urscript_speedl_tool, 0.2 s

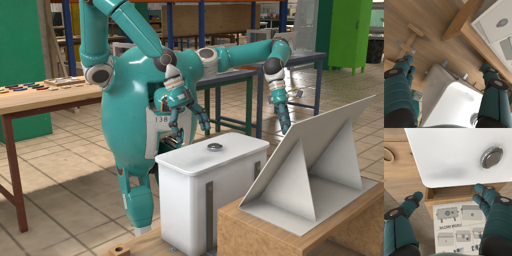R -4 372 1179, 34 93 -15, 68 -13 72, 100, tips 0 -59 146, 12 58 147, -12 58 147. L 334 427 1371, 17 91 -39, -25 -34 -91, 126, tips 0 75 145, 12 -74 147, -12 -74 147. Base. Camera 774, 0 29 96, 100 2 0

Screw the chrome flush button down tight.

halt
